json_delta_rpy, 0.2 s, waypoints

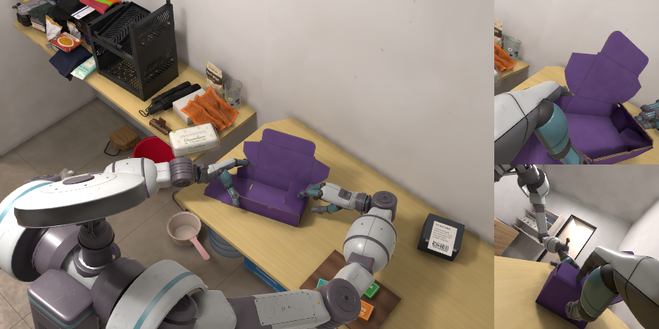R 736 -192 976, -12 68 -72, -17 70 69, 34, tips 21 21 153, 21 95 154, 8 55 93. L 694 26 942, 15 -85 -51, -98 -21 6, 119, tips 21 36 137, 30 -140 146, 6 -143 146. Base. Camera -294 -599 2486, 53 34 -77, 57 -82 3

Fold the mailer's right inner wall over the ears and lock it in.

{"right": {"position": {"x": -4.6, "y": 22.5, "z": -7.4}, "rotation": {"roll": -2.0, "pitch": -0.6, "yaw": 0.0}, "grip": 0.29, "thumb": {"thumb_x": 0.1, "thumb_y": 0.3, "thumb_z": 0.0}, "index": {"index_x": 0.3, "index_y": 0.8, "index_z": 0.1}, "middle": {"middle_x": 0.0, "middle_y": 0.1, "middle_z": 0.0}}, "left": {"position": {"x": 0.3, "y": -0.5, "z": 0.2}, "rotation": {"roll": 0.1, "pitch": 0.0, "yaw": 0.0}, "thumb": {"thumb_x": 0.1, "thumb_y": -0.5, "thumb_z": 0.9}, "index": {"index_x": -0.3, "index_y": 0.7, "index_z": 0.3}, "middle": {"middle_x": 0.1, "middle_y": 0.0, "middle_z": 0.1}}, "base": {"forward": 0.0, "left": -0.1, "turn_left": 0.0}}
